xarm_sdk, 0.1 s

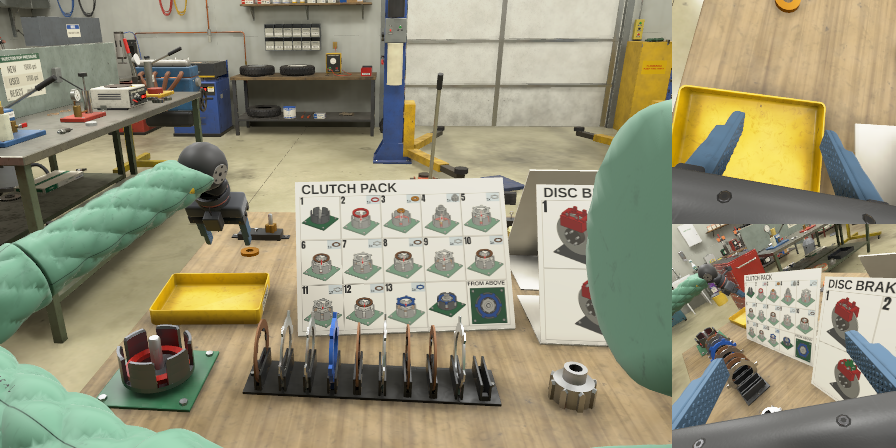R 703 -167 1121, 39 89 -22, 89 -43 -14, 110. L 807 666 943, 49 8 -87, 16 -99 0, 72. Base. Camera -143 173 1359, 90 25 -35, 26 -97 -1
right.set_servo_cartesian([703.0, -167.2, 1120.9, -148.9, -74.8, 34.4])
right.set_gripper_position(850)
left.set_servo_cartesian([806.8, 665.8, 942.7, 179.7, -30.0, 9.3])
left.set_gripper_position(556)
base.move(0.0, 0.0, 0.0)

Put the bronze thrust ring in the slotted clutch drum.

right.set_servo_cartesian([701.7, -169.4, 1121.6, -148.6, -75.0, 34.1])
left.set_servo_cartesian([805.6, 664.1, 945.3, 179.8, -30.1, 9.3])
base.move(19.3, 28.1, -2.3)
